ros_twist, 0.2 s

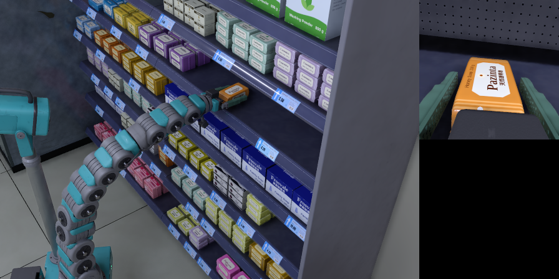R 682 320 1097, 83 55 -12, 56 -83 0, 80. Camera 422 -1173 2080, 8 78 -62, 99 -11 -1

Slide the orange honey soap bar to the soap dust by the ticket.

twist: {linear: {x: 0.003, y: 0.002, z: 0.001}, angular: {x: -0.01, y: 0.01, z: 0.00}}
gripper: {position: 0.074}
